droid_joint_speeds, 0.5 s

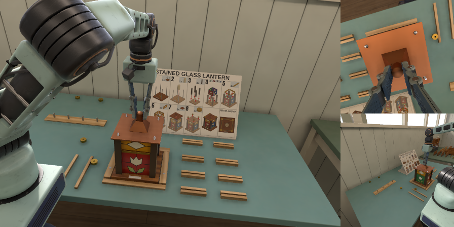R joints -65 -46 -82 114 -46 79 -3, 302 -283 245, 1 0 -100, 0 100 0, 23. Torso joints 358. Base. Camera -375 -401 657, 86 2 -51, 7 -99 8

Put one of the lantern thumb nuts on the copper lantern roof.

[0.00, 0.00, 0.00, 0.01, 0.00, -0.01, 0.00, 0.69, 0.000, 0.000, 0.000, 0.000]
